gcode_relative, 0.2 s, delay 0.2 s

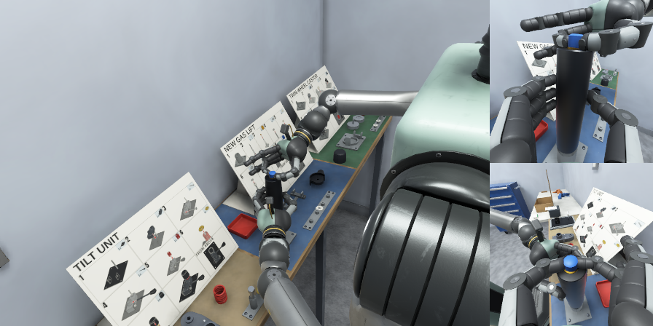R 510 -174 269, 15 93 -33, 99 -16 0, 13, tips 0 -17 128, 23 81 143, 0 14 130, -23 81 143. L 504 -175 196, 51 -86 0, -86 -51 0, 42, tips 0 31 144, 23 -29 146, 0 -29 146, -23 -29 146. Base. Camera 71 464 828, 53 -65 -54, -81 -57 -12

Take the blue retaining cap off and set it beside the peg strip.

T1 G91 G1 X-0.2 Y-0.1 Z5.0 A0.0 B0.0 C0.0 S0.1
T1 M100 (index) 0.0 -0.9 1.1
T1 M100 (middle) 0.0 0.2 1.6
T1 M100 (ring) 0.0 -0.9 1.1
T2 G91 G1 X0.1 Y0.0 Z-4.2 A0.0 B0.0 C0.0 S27.6
